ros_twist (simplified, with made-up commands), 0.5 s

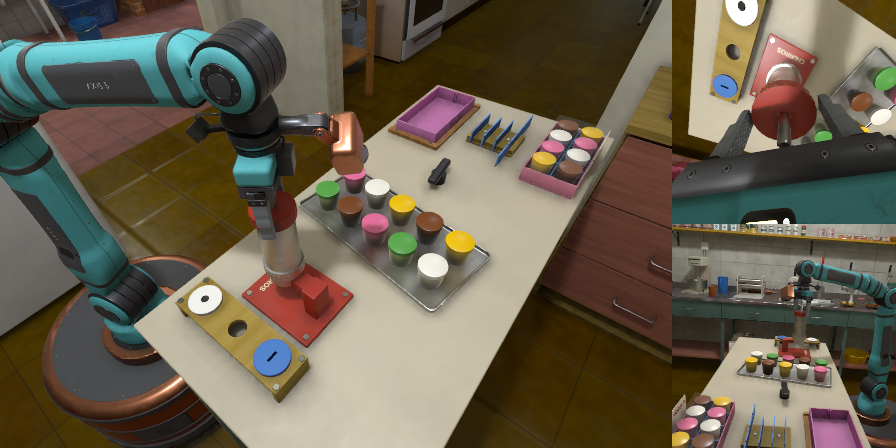R 620 48 230, 0 0 -100, -39 92 0, 84. Base. Camera 898 -290 642, -31 61 -73, 91 41 -4

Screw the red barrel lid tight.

twist: {linear: {x: 0.000, y: 0.000, z: 0.000}, angular: {x: 0.00, y: 0.00, z: 2.09}}
gripper: {position: 0.084}
cmd_vel: {linear: {x: 0.000, y: 0.000}, angular: {z: 0.000}}
